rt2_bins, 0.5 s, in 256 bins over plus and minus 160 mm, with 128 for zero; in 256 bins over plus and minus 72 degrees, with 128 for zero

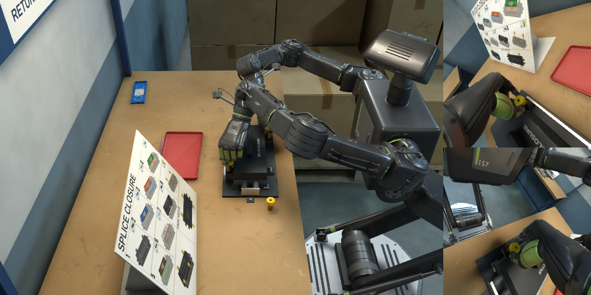R 392 -90 92, -1 0 -100, -54 84 0, 9, tips 15 30 124, 15 64 125, 7 45 63, -10 43 56, -22 42 51. L 525 82 93, 0 0 -100, -46 -89 0, 10, tips 14 -29 124, 15 -63 125, 7 -45 62, -10 -42 56, -22 -42 51. Base. Camera 490 1133 996, 4 -78 -63, -100 -3 -2

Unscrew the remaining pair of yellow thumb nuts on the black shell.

0 128 129 128 129 128 160 255 128 128 128 128 128 128 128 128 128 128 128 128 128 128 128 128 128 129 128 127 161 255 128 128 128 128 128 128 128 128 128 128 128 128 128 128 128 128 128 128
